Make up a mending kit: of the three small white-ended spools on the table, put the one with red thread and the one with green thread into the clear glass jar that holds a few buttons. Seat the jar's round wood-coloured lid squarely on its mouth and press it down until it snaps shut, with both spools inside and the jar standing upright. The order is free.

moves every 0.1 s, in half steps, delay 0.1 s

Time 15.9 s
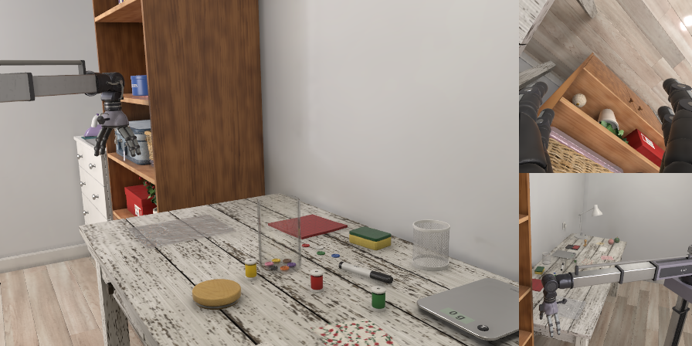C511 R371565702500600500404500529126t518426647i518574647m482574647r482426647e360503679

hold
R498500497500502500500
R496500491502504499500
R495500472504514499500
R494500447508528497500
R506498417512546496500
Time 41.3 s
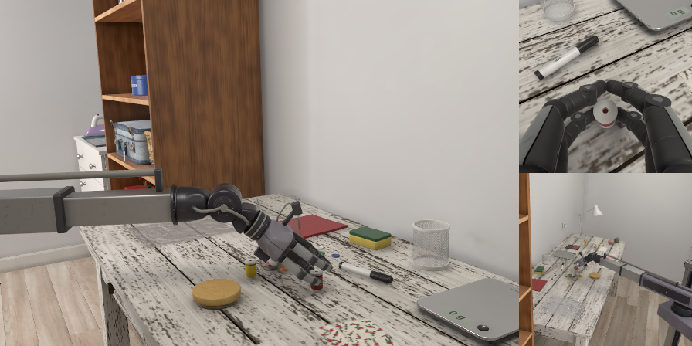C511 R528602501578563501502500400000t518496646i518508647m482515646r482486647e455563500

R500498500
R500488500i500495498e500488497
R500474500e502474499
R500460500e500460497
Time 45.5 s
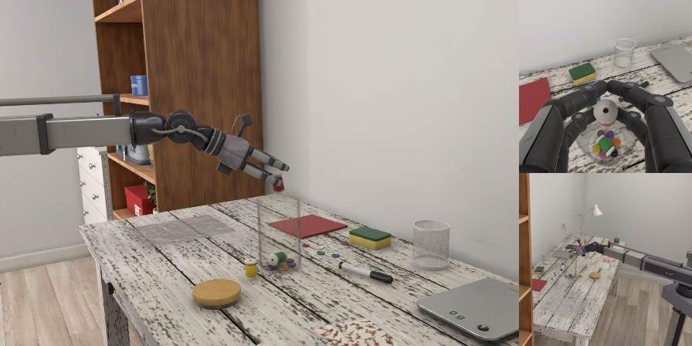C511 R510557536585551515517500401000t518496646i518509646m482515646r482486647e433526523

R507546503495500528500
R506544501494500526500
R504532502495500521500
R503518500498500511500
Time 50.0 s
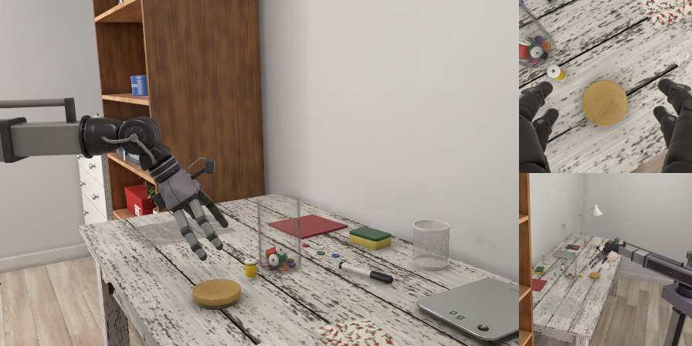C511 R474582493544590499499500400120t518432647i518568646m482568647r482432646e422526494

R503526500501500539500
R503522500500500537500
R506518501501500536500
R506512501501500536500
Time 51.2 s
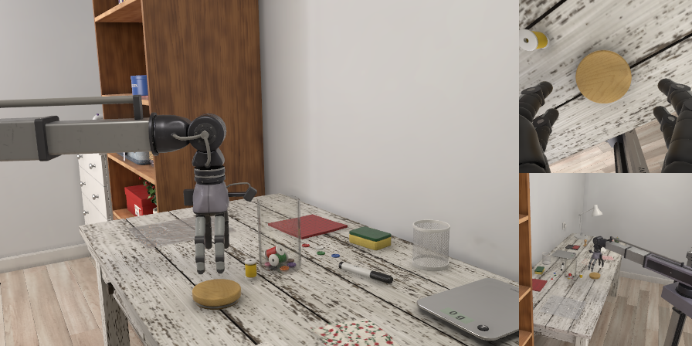C511 R474588494500600500499500400120t518432647i518568646m482568647r482432646e449526494

R500516500e500516497
R500534500e500532497
R500550500e502544499
R500560500e502548499
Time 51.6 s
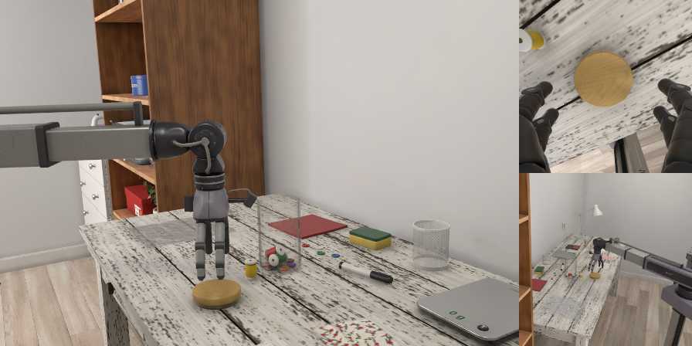C511 R474595494500600500499500400120t518432647i518568646m482568647r482432646e449532494

R500560500e502548499
R500558500e502546499
R500558500e502546499
R500548500e502546499
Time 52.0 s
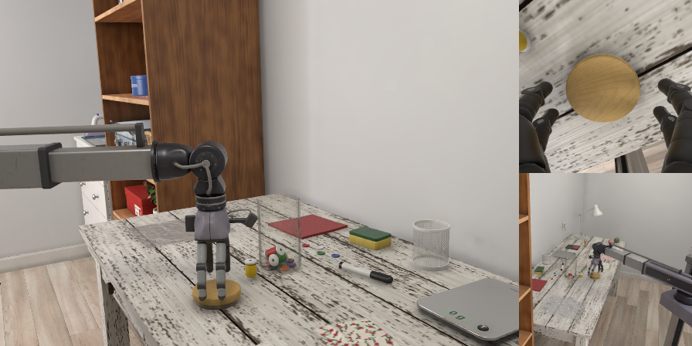C511 R474604494500600500499500400120t518432647i518568646m482568647r482432646e449542494

R500530500e502530499
hold
hold
hold
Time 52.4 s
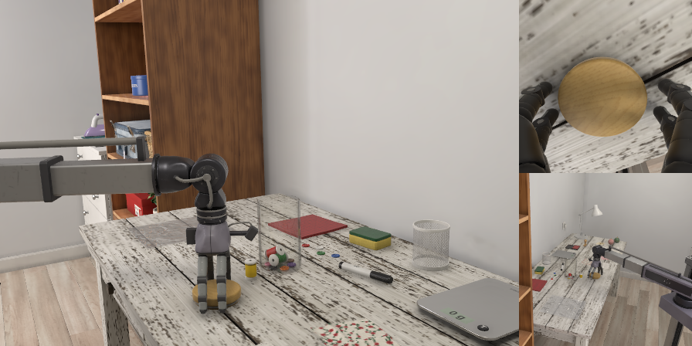C511 R474607493500600500499500400120t518432647i518568646m482568647r482432646e449546494

hold
Rt500501500i500498500r500501500
Rt500507500i500493500m500494500r500507500
Rt500512500i500488500m500489500r500512500
Ri500488500m500489500r500512500
Rt500507500i500488500m500489500r500512500
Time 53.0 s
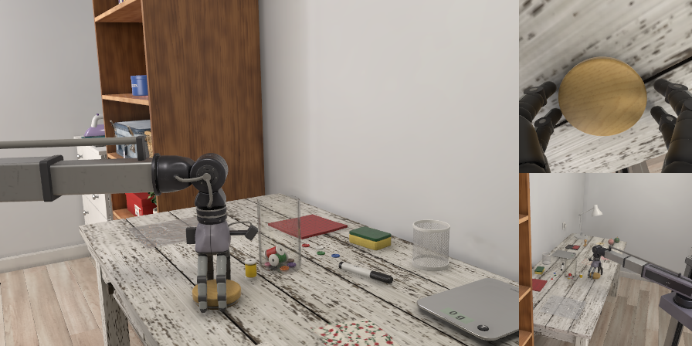C511 R474607493500600500499500400102t518441647i518559646m482560647r482441647e449546494

Rt500505500i500488500m500489500r500512500
Rt500505500i500495500m500489500r500511500
Rt500502500i500498500m500499500r500502500
Rt500505501i500483500m500486500r500516500
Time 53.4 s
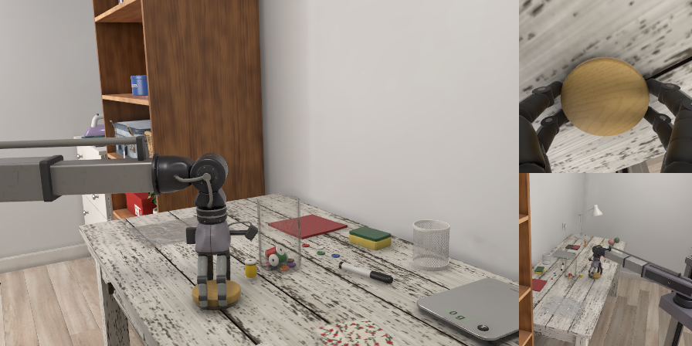C511 R474607494500600500499500400090t518446647i518552646m482552647r482448646e449546494

Rt500515501i500469498m500472498r500530498
Rt500522500i500461495m500463495r500539495
hold
Rm500466495r500540494
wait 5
R501500502
hold
hold
hold
R500498500
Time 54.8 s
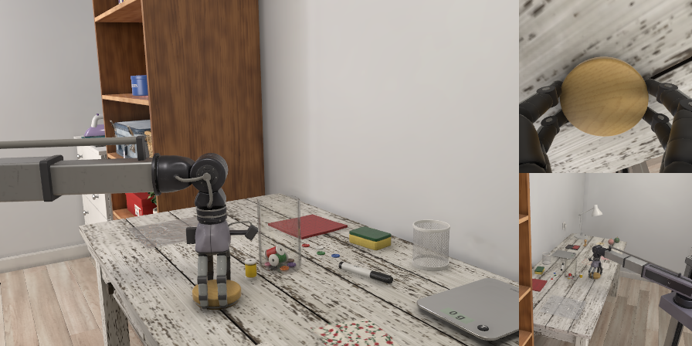C511 R474607494500600500499500400087t519447647i518550647m482549647r482448646e449546494

R500492500e502492499
R500482500e502482499
R500468500e502468499
R500456500e502458499
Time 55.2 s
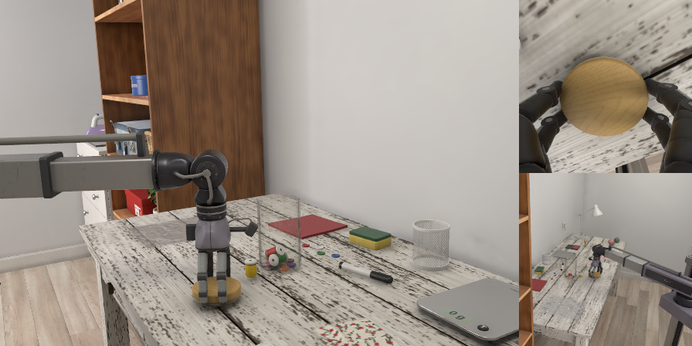C511 R474604494500600500499500400087t519447647i518550647m482549647r482448646e449542494

R500446500e502454499
R500438500e500452500
R500438500e500454500
R500442500e499454498
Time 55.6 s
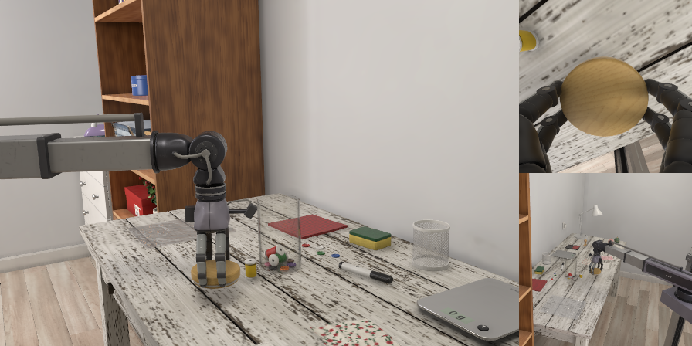C511 R474594494500600500499500400087t519447647i518550647m482549647r482448646e449532494

R500440500e500454497
R500440500e499454498
R500440500e499454498
R500440500e499454498
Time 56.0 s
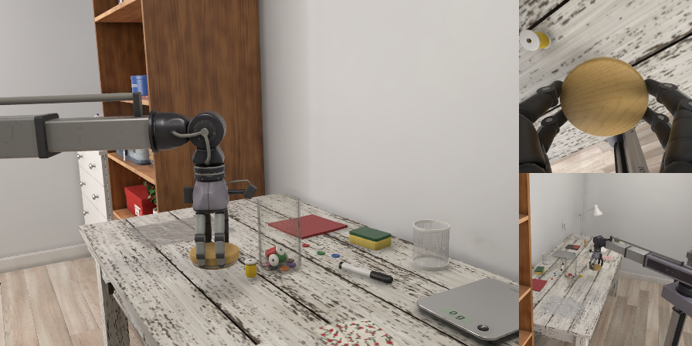C511 R474582494500600500499500400087t519447647i518550647m482549647r482448646e449522494

R500438500e499454498
R500442500e499454498
R500440500e500454500
R500440500e500454500
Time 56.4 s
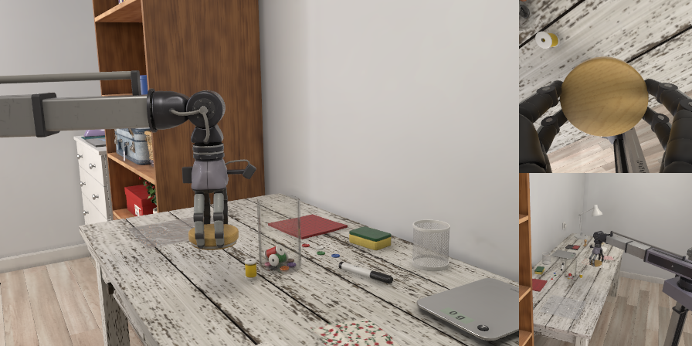C511 R474574494500600500499500400087t519447647i518550647m482549647r482448646e449512494

R500442500e500454500
R500444500e499454498
R500452500e499454498
R500464500e499464498
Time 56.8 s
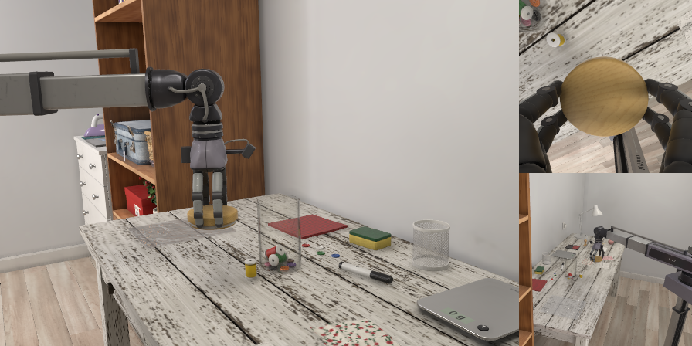C511 R474564494500600500499500400087t519447647i518550647m482549647r482448646e449502494

R500482500e500482500
hold
hold
R502500503
R506500505
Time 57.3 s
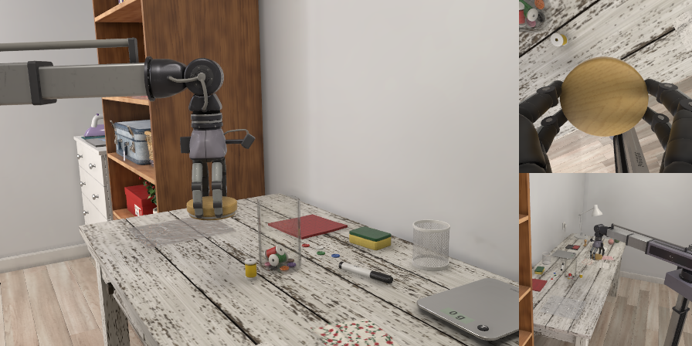C511 R474561494500600500499500400087t519447647i518550647m482549647r482448646e449500494

R516500516500498500500
R528500529500496500500
R546500546500494500500
R559500561500492500500
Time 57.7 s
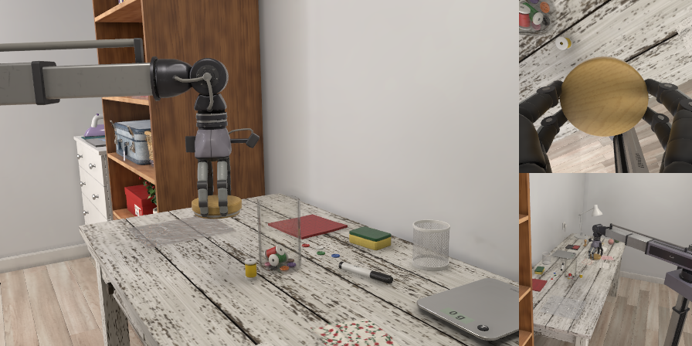C511 R478561498500600500501500400087t519447647i518550647m482549647r482448646e455500499

R568500574500490500500
R571500582502490499500
R570500583502490499500
R566500585500490500500
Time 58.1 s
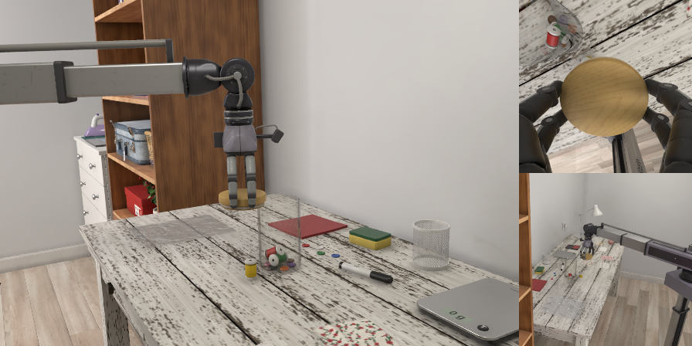C511 R492561513500600500508500400087t519447647i518549647m482549647r482448646e469500513

R563500588500490500500
R557500582502490499500
R543500563502492499500t499521499i501464494m501466495r501540494
R533500550
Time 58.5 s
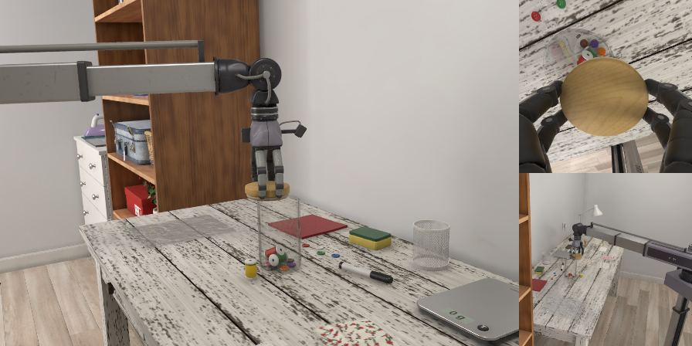C511 R505561530500600500515500401087t519447647i518549647m482549647r482448646e481500528

R518500529500498500500
R509500513
R502500503
Ri501464494m501466495r501540494
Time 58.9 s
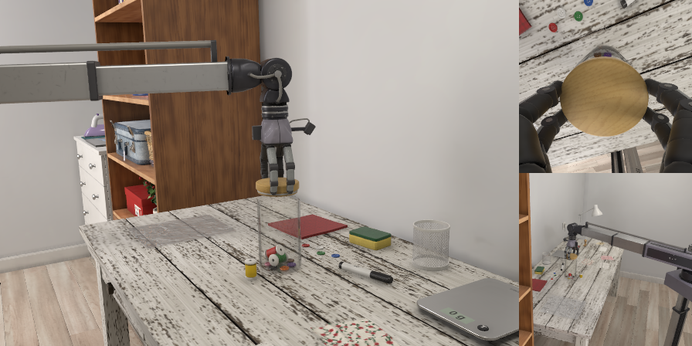C511 R508561536500600500516500401087t519447647i518550647m482549647r482448646e484500532

Ri501464494m501466495r501540494
Ri501464494m501466495r501540494
Ri501464494m501466495r501540494
R500500500i501464494m501466495r501540494
R500504500i501464494m501466495r501540494
R500518500i501464494m501466495r501540494e500518500
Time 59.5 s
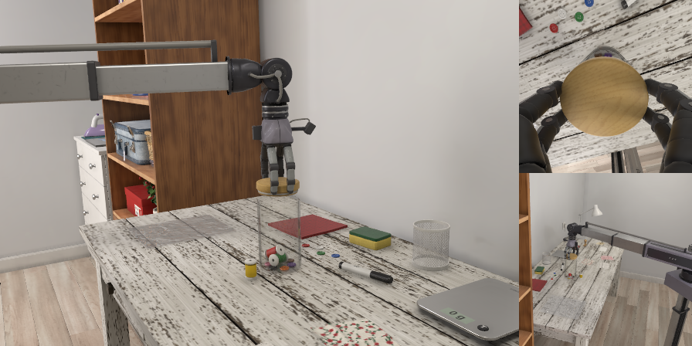C511 R508561536500600500516500401087t519447647i518550647m482549647r482448646e484500532

R500534500i501464494m501466495r501540494e500534500
R500544500i501464494m501466495r501540494e500544500
R500540500i501464494m501466495r501540494e500540500
R500526500i501464494m501466495r501540494e500528500
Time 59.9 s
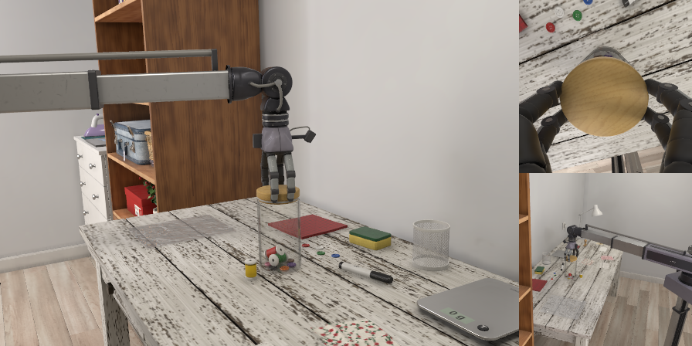C511 R508568536500600500516500401087t519447647i518550647m482549647r482448646e484508532

Ri500463495m500465495r500538495
R501510502
hold
R506506501
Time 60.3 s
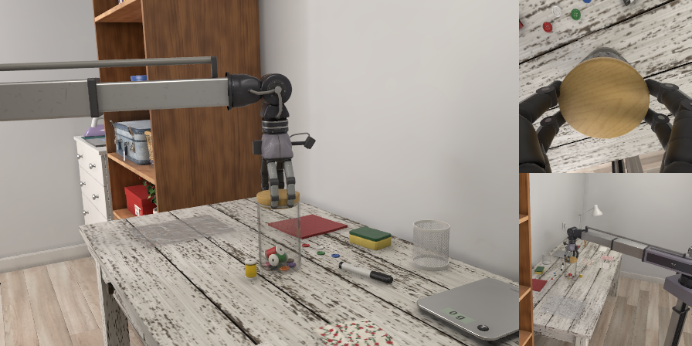C511 R508570536501600500516500401087t519447647i518549646m482549646r482448646e484509532

hold
R506506501500500500500
hold
hold
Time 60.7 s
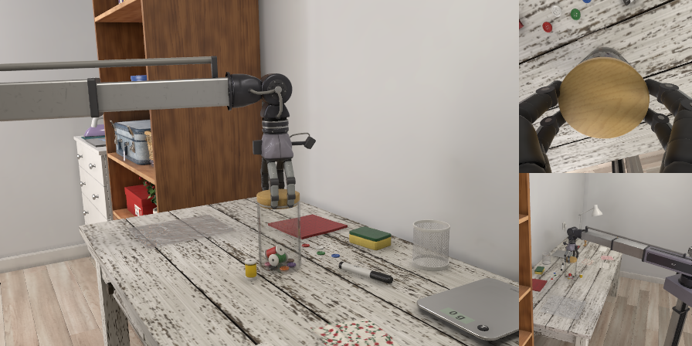C511 R508570536501600500516500401087t519447647i518549646m482549646r482448646e484509532

Rt500511501i500481500m500482500r500520500
Rt500500499i500500501m500500501r500500501
Rt500499500i500501500m500501500r500499500
Rt500499500i500501500m500501500r500499500
Rt500498501i500501500m500501500r500499500
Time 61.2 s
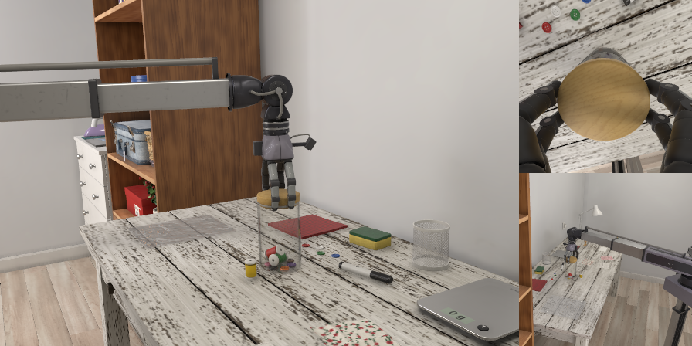C511 R509571536500600500516500401091t519445646i518551646m482551647r482445646e484509532

Rt500497500i500502500m500502500r500498500
Rt500493500i500510500m500510500r500493500
Rt499490499i500514500m500517499r500488500
Rt499489499i500515500m500517499r500487500
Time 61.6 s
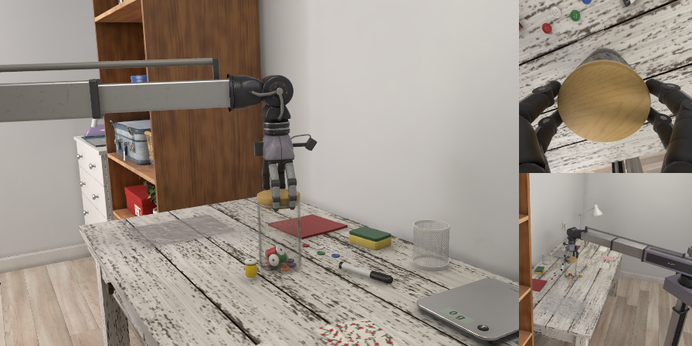C511 R509571536501600500516500401106t519438647i518560647m482560647r482439646e484509532

Rt500493500m500509500r500492500
Rt500497500
hold
hold
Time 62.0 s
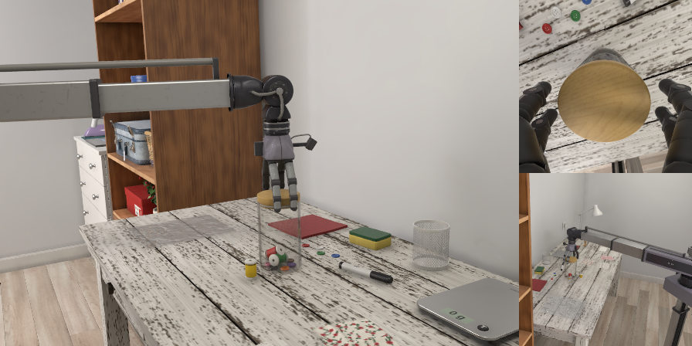C511 R509570536500600500516500401122t519431646i518569646m482570646r482431646e484509532

hold
hold
R500500500500500497500
R498500501501500492500
R497498500502500486500
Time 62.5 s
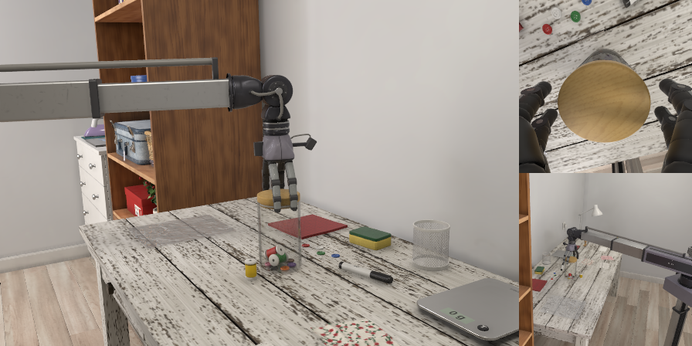C511 R509570536503600501516500401122t519431646i518569646m482569647r482431646e482509531

R497496500504500478500
R497492500505500469500
R494486499506500464500
R494480499508500463500
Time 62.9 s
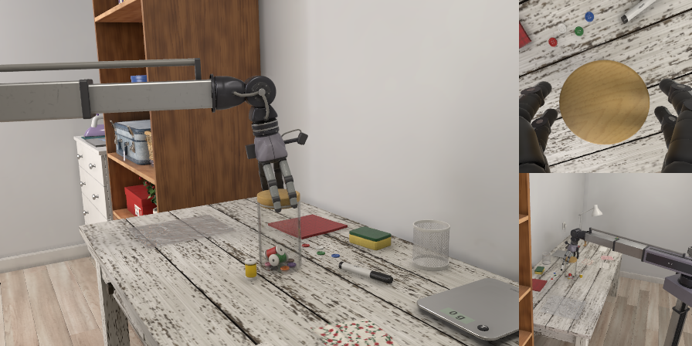C511 R509569536522597504516500401122t519431646i518569646m482569647r482431646e471509529

R494474499506500461500
R497470500506500461500
R487464499506500461500
R474460494506500461500
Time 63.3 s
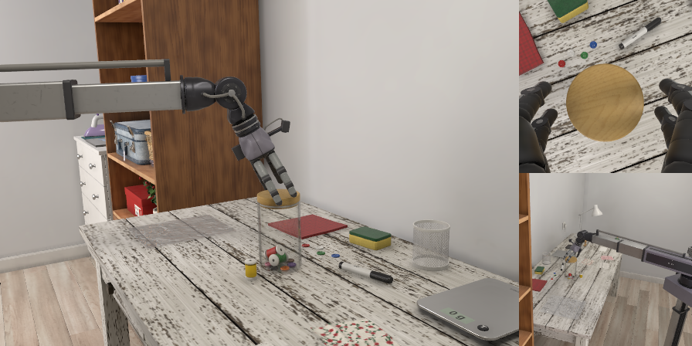C511 R508563536548587508516500401122t519431646i518569646m482569647r482431646e454509527

R449456490505500462500
R422452487505500462500
R405452485505500466500
R405458485506500471500
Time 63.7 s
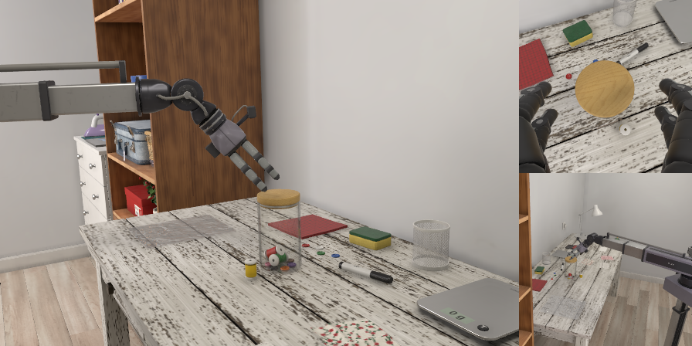C511 R495553533568572511516500401122t519431646i518569646m482569647r482431646e428509522

R429470487505498479500
R458484493502500489500
R483492497499500496500
hold
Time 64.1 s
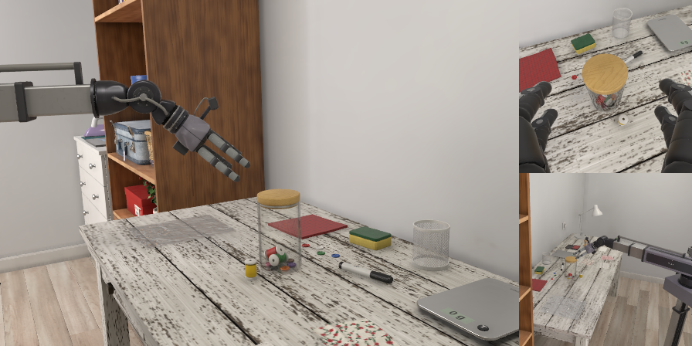C511 R484549532576564513516500401122t519431646i518569646m482569647r482431646e413509520

R500500500500500500500
hold
hold
hold
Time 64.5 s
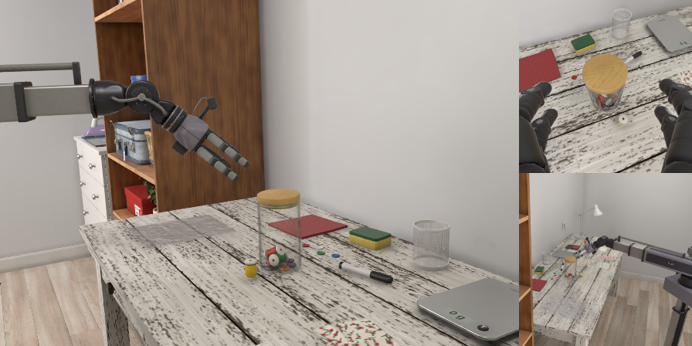C511 R484549532576564513516500401122t519431646i518569646m482569647r482431646e413509520

hold
hold
hold
hold
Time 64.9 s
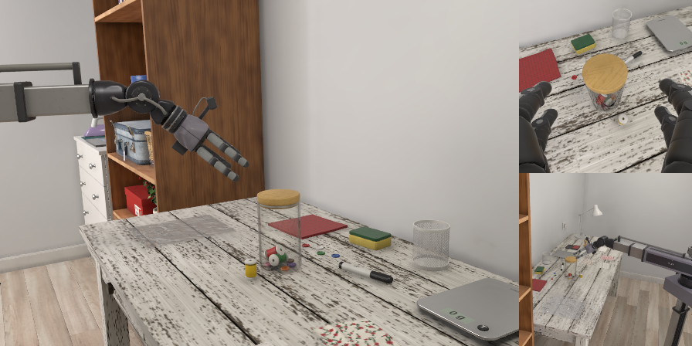C511 R484549532576564513516500401122t519431646i518569646m482569647r482431646e413509520

done
